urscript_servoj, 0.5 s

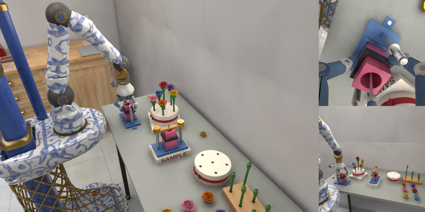R joints -1 8 0 138 0 34 6, 359 9 79, 2 0 -100, 100 -7 2, 60, tips 0 -34 145, 35 20 146, -34 20 146. Torso joints 537. Base. Camera 77 -1016 735, 35 77 -53, 90 -44 -5
servoj([-0.0246, 0.1323, 0.0062, 2.4035, -0.0048, 0.5901, 0.1063])
rq_move(148)
set_thumb([0.000, -0.034, 0.145])
set_index([0.035, 0.020, 0.146])
set_middle([-0.034, 0.020, 0.146])
set_torso([0.537])
set_base([0.000, 0.000, 0.0000])

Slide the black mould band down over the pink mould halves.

servoj([-0.0250, 0.1504, 0.0063, 2.4099, -0.0051, 0.5652, 0.1070])
rq_move(174)
set_thumb([0.000, -0.029, 0.145])
set_index([0.019, 0.014, 0.142])
set_middle([-0.017, 0.014, 0.142])
